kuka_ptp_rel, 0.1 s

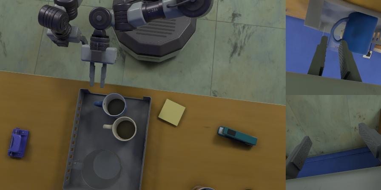R joints 10 4 12 102 3 -113 -16, 442 -304 705, 0 0 -100, 0 100 0, 104. L joints 61 -9 -106 71 18 -80 87, 628 -154 834, 91 0 -41, 0 100 0, 24. Torso joints 690. Camera 782 22 1695, -17 -2 -99, -12 99 0

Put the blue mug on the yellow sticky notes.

L: PTP_REL {A1 -0.56, A2 -0.66, A3 0.93, A4 -3.14, A5 -0.65, A6 2.49, A7 -0.13}
